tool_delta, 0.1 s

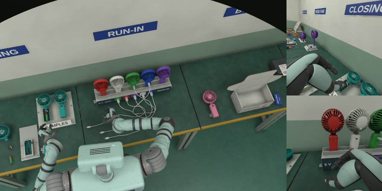R -216 1755 651, -69 71 15, 21 0 98, 11, tips 12 23 104, 12 56 105, 5 36 62. L -531 1617 521, 7 58 81, 100 -1 -7, 11, tips 13 -23 104, 13 -56 106, 5 -36 62. Base. Camera 1894, 2 91 41, 100 -2 0

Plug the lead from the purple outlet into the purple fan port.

R491484529513504488501t500500500i500500500m500500500 L500500500500500500501t500500500i500500499m500500500 B500500500
